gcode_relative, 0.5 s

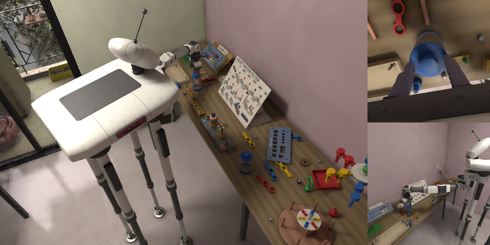R 796 369 133, 1 1 -100, -31 -95 -1, 53. Base. Camera -294 -949 1334, 41 58 -70, 76 -64 -10

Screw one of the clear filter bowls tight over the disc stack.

G91 G1 X0.0 Y0.0 Z0.0 A0.0 B0.0 C0.0 S22.6
